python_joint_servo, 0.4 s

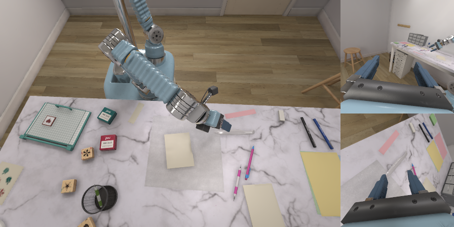R joints 35 -10 -5 94 17 56 62, 421 -514 93, 66 4 -75, 69 -43 58, 55. L joints 31 -28 -9 118 67 84 77, 343 292 203, 68 -73 -7, -74 -68 -2, 94. Torso joints 244. Camera 270 -743 651, -7 43 -90, 100 7 -4
right.servo_j([0.617, -0.181, -0.086, 1.634, 0.302, 0.982, 1.079])
right.gripper.move(0.055)
left.servo_j([0.535, -0.487, -0.162, 2.058, 1.171, 1.460, 1.336])
left.gripper.move(0.094)
torso.move(0.244)

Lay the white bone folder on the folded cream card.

right.servo_j([0.666, -0.163, -0.012, 1.711, 0.414, 0.819, 1.696])
